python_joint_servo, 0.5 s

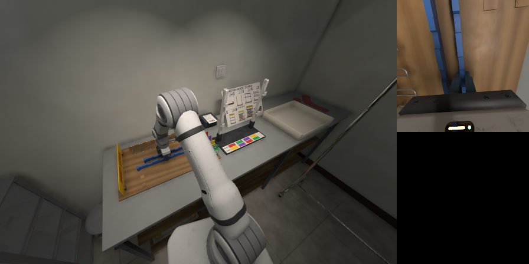R joints -21 42 101 0 37 -81, 571 197 23, 0 0 -100, -98 -21 0, 10. Torso joints 526. Base. Head -14 41. Camera 5 129 715, 73 -18 -66, -24 -97 0
arm.servo_j([-0.368, 0.729, 1.765, 0.001, 0.649, -1.420])
arm.gripper.move(0.010)
torso.move(0.526)
base.move(0.000, 0.000, 0.000)
head.move(-0.247, 0.721)

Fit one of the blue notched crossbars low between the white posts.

arm.servo_j([-0.373, 0.661, 1.780, -0.037, 0.698, -1.395])
arm.gripper.move(0.000)
head.move(-0.248, 0.721)
